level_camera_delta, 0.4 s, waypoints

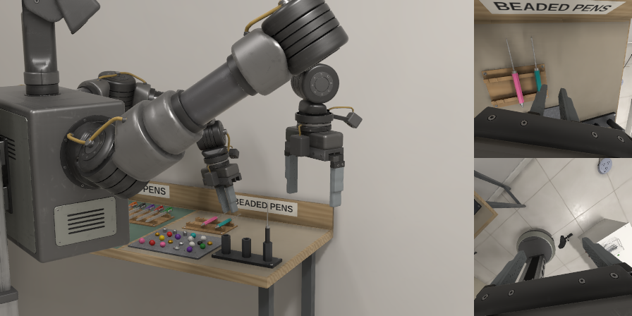R 140 362 1344, 0 100 0, 59 0 -81, 110. L -25 572 1974, 24 97 -4, 66 -20 -72, 24. Camera 640, 0 21 98, 100 1 0

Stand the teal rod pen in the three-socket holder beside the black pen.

R500500500500500500500 L490503524490466536500
